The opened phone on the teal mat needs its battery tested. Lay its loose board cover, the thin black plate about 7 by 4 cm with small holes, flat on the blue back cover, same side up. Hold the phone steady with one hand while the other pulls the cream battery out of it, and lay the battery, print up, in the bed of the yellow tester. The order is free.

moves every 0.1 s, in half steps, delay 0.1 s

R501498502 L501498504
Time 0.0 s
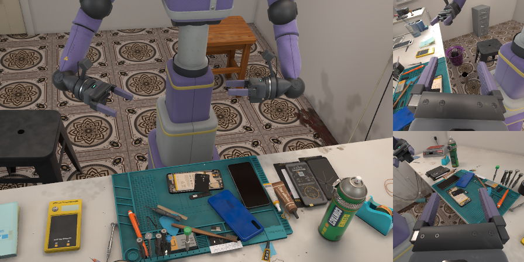C543 R467672457591507458458500409068e443627510 L536670483400507497500533594068e573630525

hold
L501498502
Re497504509 Le503506501
hold
R501496504e492508515 Le505512509
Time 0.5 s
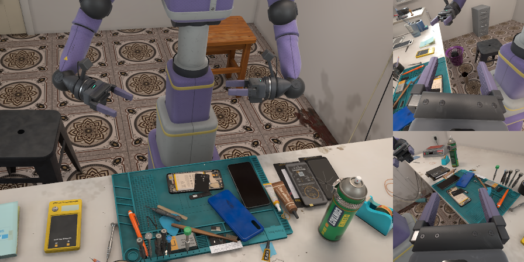C543 R467672457591507458458500409068e443628511 L536670482400507497500533594068e573631526

Re491510518 Le506514513
Re490512516 L501498504e506518513
Re490512516 Le506518513
Re489514516 Le508520512
Re489516516 Le509520514
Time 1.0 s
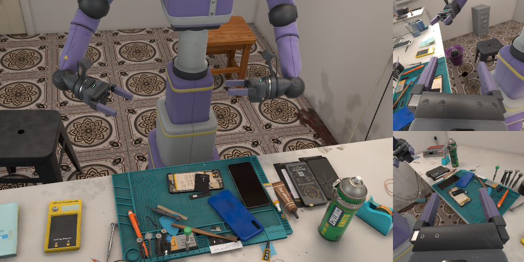C543 R467672458591507458458500409068e440631515 L536670483400507497500533595068e575635529

Re489516516 Le509522514
Re487518517 Le509524514
Re487520517 Le511526513
Re487520517 Le511528513
Re486520515 Le510528511
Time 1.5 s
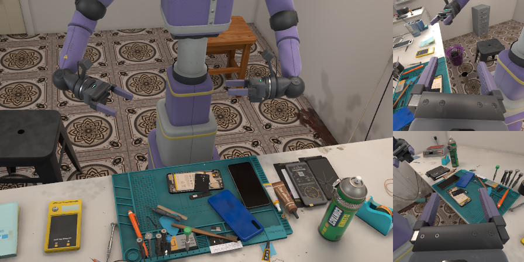C543 R467672458591507458458500409068e436635521 L536670483400507497500533595068e578641534

Re486520515 L501496502e510530511
Re486522515 Le512530511
R501496502e485522513 Le511532509
Re485522513 Le511534509
Re485524511 Le513534508
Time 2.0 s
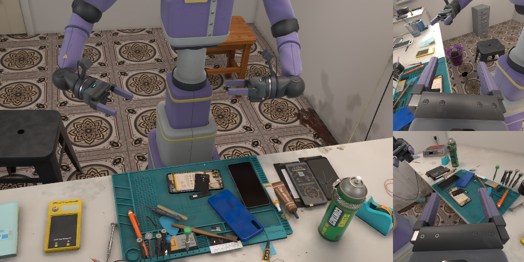C543 R467672457591507458458500409068e432641526 L536670483400508497500533595068e581649537

Re487524511 Le513534506
Re486522509 L503498501e512534504
Re488522508 Le511534503
Re488524508 Le511534503
Re490524508 Le511534503
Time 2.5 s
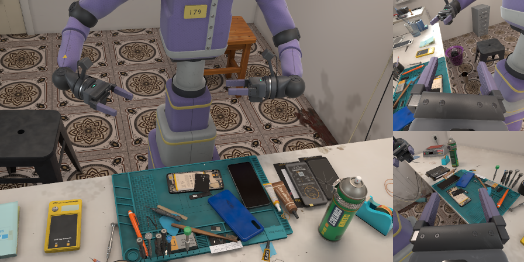C543 R467672457591508458458500409068e428647529 L536670483400508497500533594068e585659539

Re489522506 Le513534500
Re489522506 Le513534500
Re491524505 Le512534498
Re493524504 Le511534496
Re492524502 Le511532496
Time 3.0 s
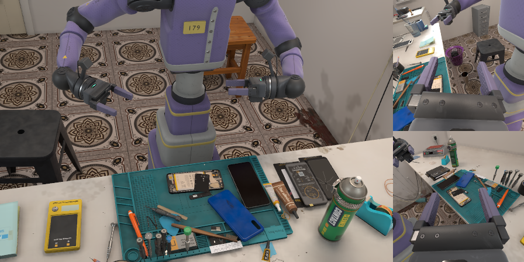C543 R467672457591508458458500409068e425653531 L536670483400507497500533595068e589668540

Re492524502 Le511532494
Re492524502 Le511532494
Re494524502 Le512532492
Re494524502 Le512532492
Re496526501 Le511532490
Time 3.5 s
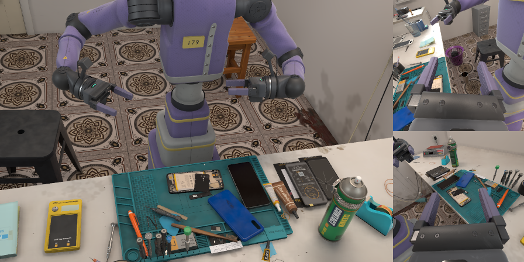C543 R467672458591507458458500409068e424659533 L536670482400508497500533595068e592676538

Re496526499 Le511532490
Re496526499 Le511532488
Re496526499 Le510532486
Re497528499 Le512530486
Re497528497 Le512530486
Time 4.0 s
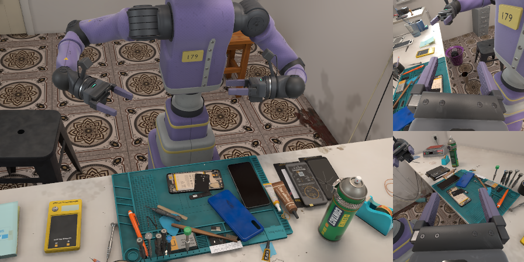C543 R467672458591508458458500409068e422666534 L536670482400507497500533595068e595685535

Re497528497 Le511530484
Re497528497 Le511530482
Re499528496 Le511530482
Re498528494 Le513528481
Re498528494 Le512528479
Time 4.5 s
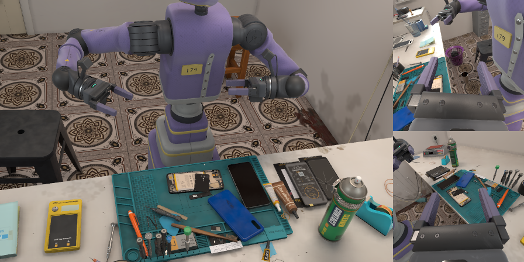C543 R467672458591508458458500409068e422673533 L536670483400508497500533594068e599693531

R501500502e498528492 L501500504e512528477
Re498530492 Le512528477
Re498528492 L501500502e512524477
Re498524492 Le510520480
Re498520492 Le509518482
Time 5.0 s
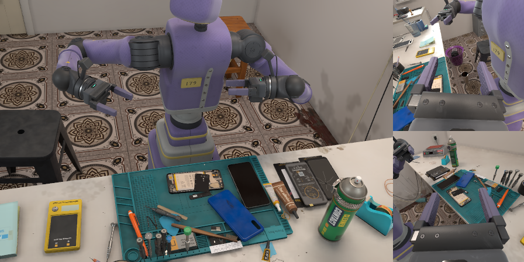C543 R467672457591508458458500409068e422681532 L536670483400508497500533595068e602699525

Re498518492 Le507516483
Re498516492 Le506514485
Re498516492 Le504512486
Re498514492 Le504512488
hold
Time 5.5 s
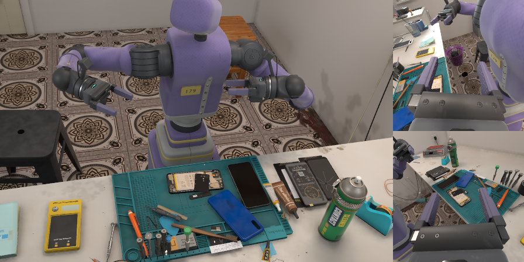C543 R467672457591507458458500409068e421686531 L536670483400507497500533595068e604703521

Re498508494 Le503508491
R501502504 L501502502
Re498508494 L501502502e502508493
Le502506493
hold
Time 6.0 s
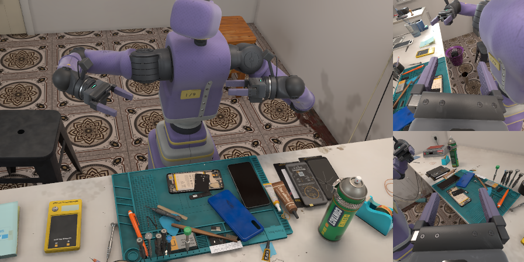C543 R467672458591507458458500409068e421688530 L536670483400507497500533594068e605705519

hold
R501498502
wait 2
L499504498497504497484
L495510491492508490500
L490518482488512483500
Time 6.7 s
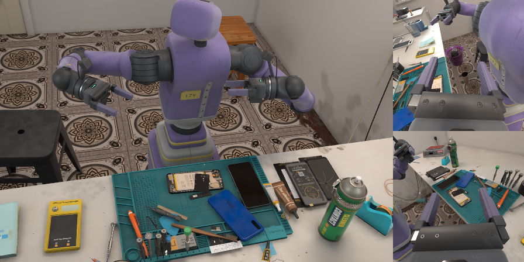C543 R467672458591507458458500409068e421688530 L536671482400508498501534594068e605705517

R501500502 L488526477484516478500
L487528473484518476500
L487528473484518476500
L489528472483518474500
L489528472481520475500
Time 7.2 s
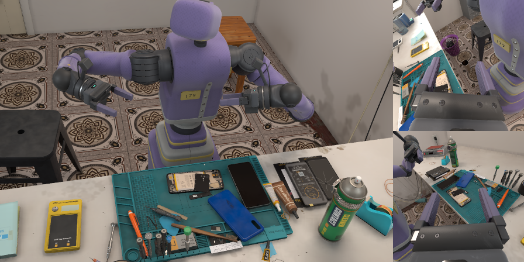C543 R467672457591507458458500409068e421688530 L532677476404525510521543588061e601702503

L488528470481520475500
L488530470483518474500
L491528471484518476500
L491528471482518477500
L490528470481518475500
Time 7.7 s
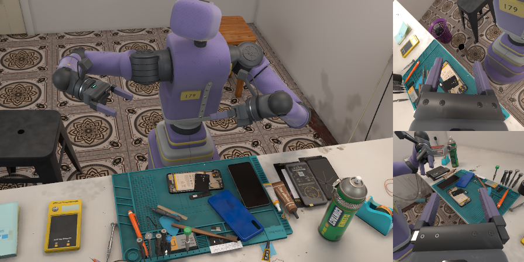C543 R467672457591507458458500409068e421689530 L528686467417552522550549572052e594697490

L490528470481518475500
L490526470482518477500
L490526470482520477500e471470469
L492526469481520475500e476462472
L492528469481518475500e477460474
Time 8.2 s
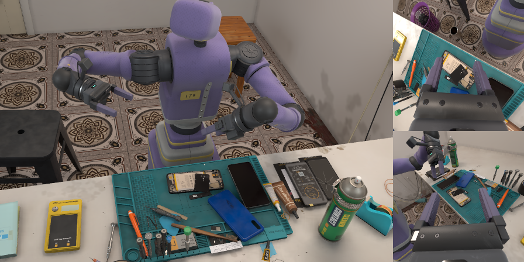C543 R467672457591507458458500409068e421688530 L525694457436573525572545552052e586690480

L492528469482518477500e476464478
L493528471482518477500e472470480
L494530475482518477500e474476483
L497532478481518475500e474472483
L498532482481520475500
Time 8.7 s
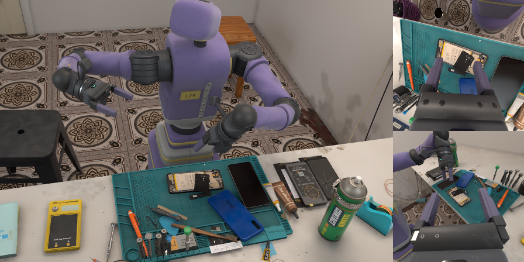C543 R467672457591507458458500409068e421689530 L522702449460589521589533530052e579681475

L499534485482520477500
L501538489482520477500
L503540491482518477500
L504538494482518477500
L506538498482518477500
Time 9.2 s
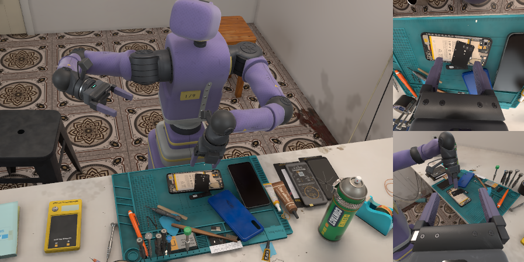C543 R467672457591507458458500409068e421689530 L522712444485598510599514508052e573679472

L504530501487514481500
L503520501492510488500
L503508501
hold
hold
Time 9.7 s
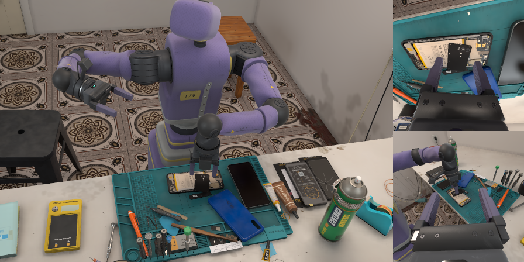C543 R467672457591507458458500409068e421689530 L523720443500600501600500496052e571680472

hold
hold
L501500504
L502498506
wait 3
L501512502
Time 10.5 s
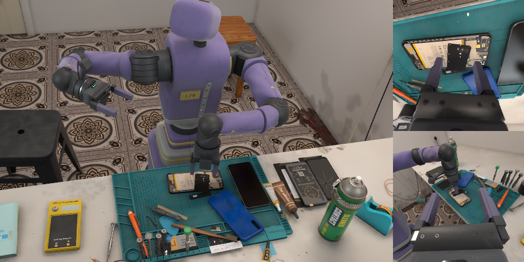C543 R467672457591507458458500409068e421689530 L523719444500600501600500496052e571680472

L501526502497502499500
L501528502
L503522501
L503516501
L501508502
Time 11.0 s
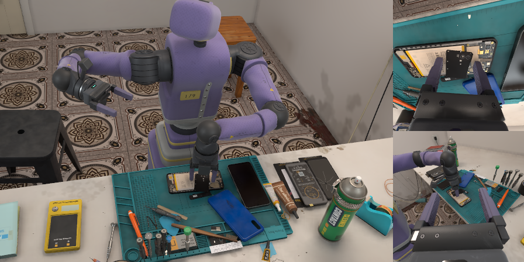C543 R467672457591507458458500409068e421689530 L523725443500600500600500495052e571683472

hold
L501504502
L501504502500500500497
hold
hold
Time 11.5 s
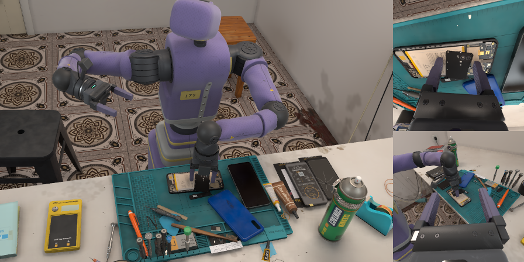C543 R467672458591507458458500409068e421688530 L523726443500600500600500495050e571684472

hold
L501504504500500500497
hold
hold
hold
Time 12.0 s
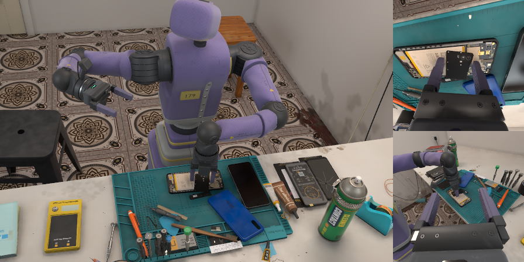C543 R467672457591507458458500409068e421688530 L523726443500600500600500495048e571684472

hold
hold
hold
hold
hold
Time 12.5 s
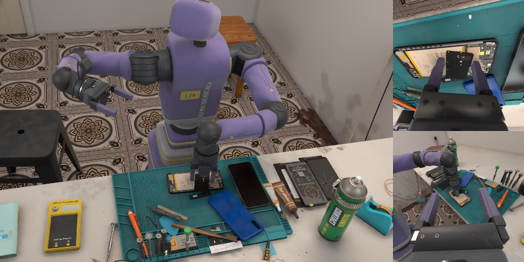C543 R467672458591507458458500409068e421688530 L523726443500600500600500495047e571684472

hold
hold
hold
hold
hold
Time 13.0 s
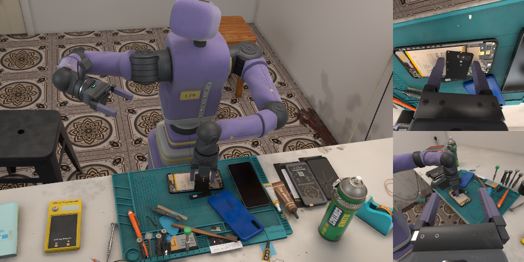C543 R467672458591507458458500409068e421688530 L523726443500600500600500495047e571684472

hold
hold
hold
hold
hold
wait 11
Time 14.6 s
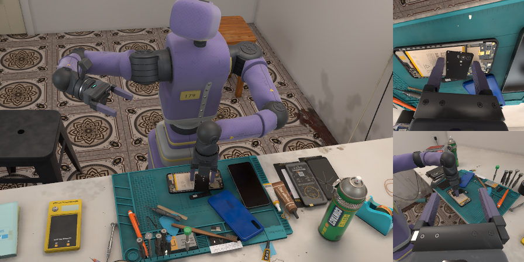C543 R467672458591507458458500409068e421688530 L523726443500600500600500495047e571684472

hold
hold
hold
hold
hold
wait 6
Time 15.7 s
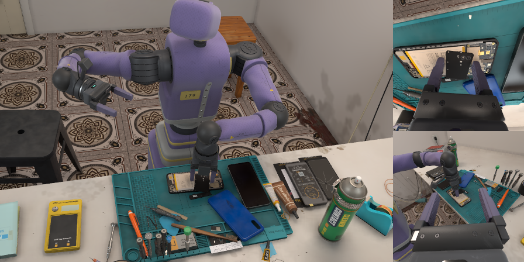C543 R467672458591507458458500409068e421688530 L523726443500600500600500495047e571684472

hold
hold
hold
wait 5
L503502501
hold
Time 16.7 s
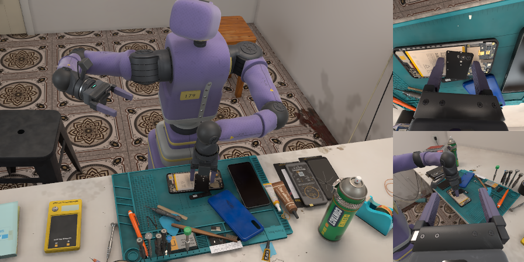C543 R467672458591507458458500409068e421688530 L523726443500600500600500495047e571684472

hold
L503502501499500498497
L503502501499500498496
hold
L503502503500498500497
hold
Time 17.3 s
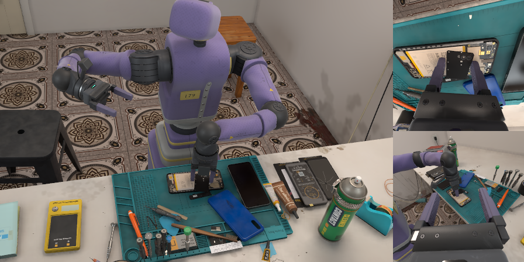C543 R467672458591507458458500409068e421688530 L523726443500600500600500495043e571684472

hold
hold
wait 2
L501498504
L501494504
L503480501
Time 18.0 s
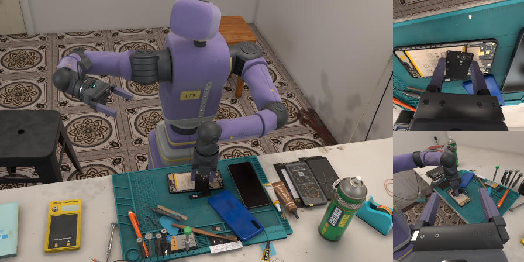C543 R467672457591507458458500409068e421689530 L523726443500600500600500496042e571684472

L504466499
L516470484498488501500
L529480467497474499500
L539490458497466499500
L541496453497464499500
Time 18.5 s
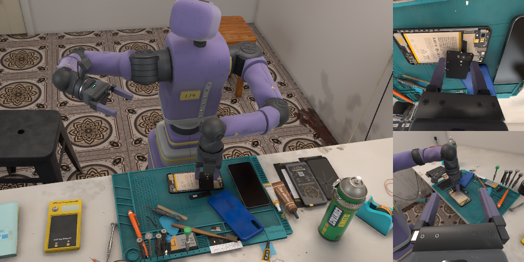C543 R467672458591507458458500409068e421689530 L526720439500600499600500505042e571680472

L543498452496462499500
L541500453496464499500
L538504456496466499500
L532510464497470499500
L520514479497482499500
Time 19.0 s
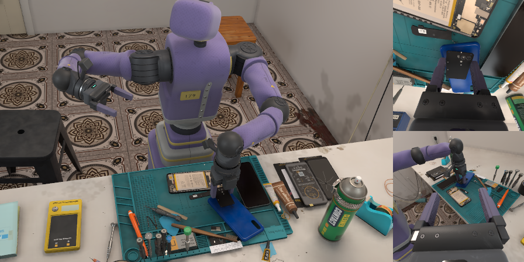C543 R467672457591507458458500409068e421689530 L537720426501600498592500538042e570679471

L510516492
L504510501
hold
hold
hold
L499502504
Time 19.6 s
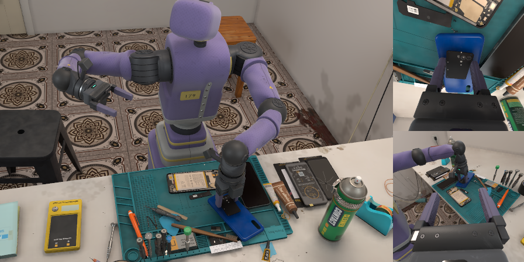C543 R467672458591507458458500409068e421689530 L539723422502600497589500546042e569680471

L499504504
L501504502
L501504502
L501506504
L501506504501498502500
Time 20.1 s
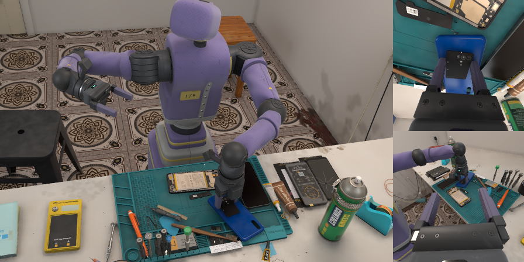C543 R467672457591507458458500409068e421689530 L539725422502600497589500545042e569681471

L501504504
L501506504e498494501
L501508504e496500499
L501498504e494508500
hold
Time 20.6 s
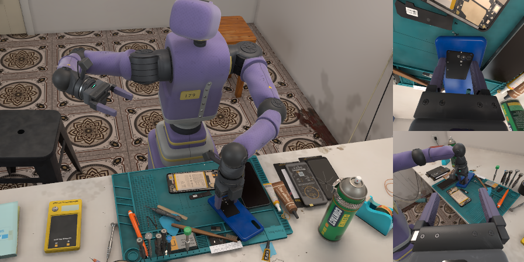C543 R467672458591507458458500409068e421688530 L539725422502600497589500546042e569680471

hold
hold
hold
hold
R511508501499498498494e499510490 L503500503500500500510
R522518497499496496500e500524481
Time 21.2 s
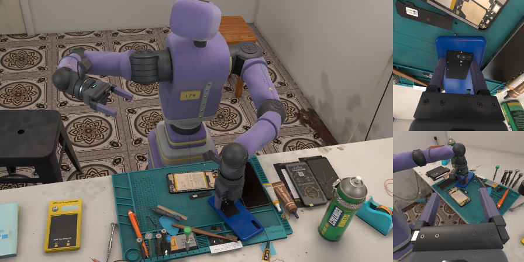C543 R467672457591507458458500409068e421688530 L539725422501600497589500546042e569681471

R535532491498494494500e502536474
R546542487498492492494e503536470 L501496502
R551548488496490493500e500524468 L501488504
R551550488496490493494 L500476506498500501494
R553552487498490492500 L500468513501494504500
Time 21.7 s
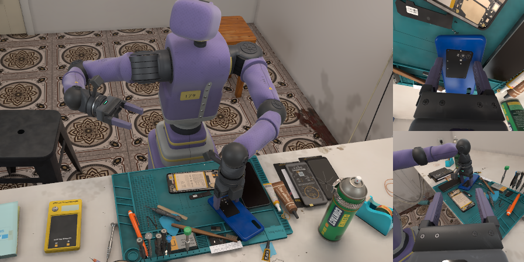C543 R477682454593500464464501407056e422697524 L539724422501600497589500546052e569681471

R553552487498492492494 L500468519504488507500
R552552485498492492500 L499476523507482515494
R551552481498492494494 L498486526509474520500
R548552478498492492500 L497494528509472522494
R541548478498492492500 L495496531511472522500
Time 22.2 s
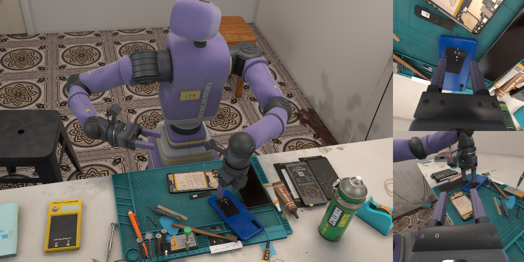C543 R491696449596491473473500404038e423703513 L539717426492600501581506558040e574680472

R530538482499490503500 L495496531511472522494
R518526486498488513500 L495498531509472522500
R510518492499488521500 L495498531509472522494
R507512496499488523497 L495496531511472522500
R505512496500488525497 L495496531511472522494e528516520
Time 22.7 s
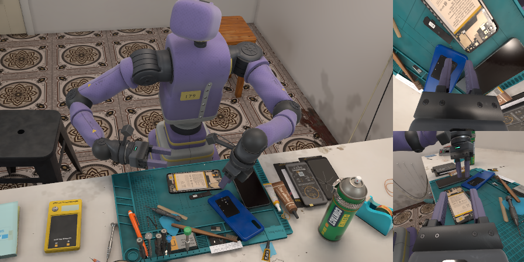C543 R498706443599496484484498401038e424705501 L538717434471596505561514578022e582685477

R503512495500488525500 L495498529511472522500
R502512493500488525500 L494500527511472522494
R504512494500488525500 L494500525509472522500
R504514494500490525500 L492502521509472522497
R505516496499490523500 L492502520511472520500
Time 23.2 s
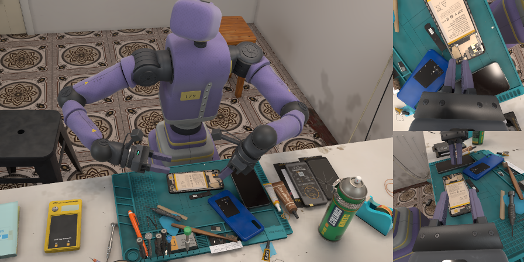C543 R500710441598519496496496400035e422696490 L536716441451587504534515593010e590691484

R505518496499488523500 L490504516511472522497
R506518500500488525500 L490504514509472522500
R509520501500488525500 L490506509509472520500
R509520501500488525500 L490508508509472520500
R509520503499490523500 L487510504509472522500
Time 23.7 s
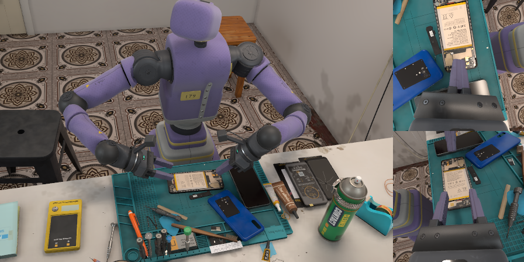C543 R501715439591541506508497400035e426695483 L533718445435576497505509599000e595697491

R510520505499490523500 L488510502509474520500
R508516506500492519500 L490506503508480516500
R506510504499494511500 L494504502504486511500
R501504504499496504500
R501500504 L499500503501498502500
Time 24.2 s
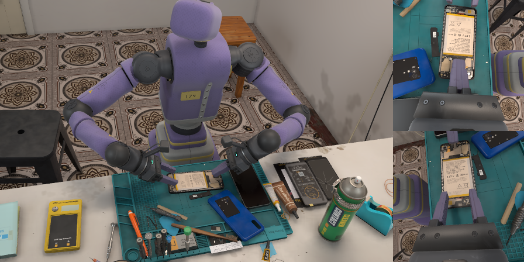C543 R503720440581557514517500401035e430697477 L530720445425565487483500599000e596703496

hold
hold
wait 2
R501498504
R500496506
hold
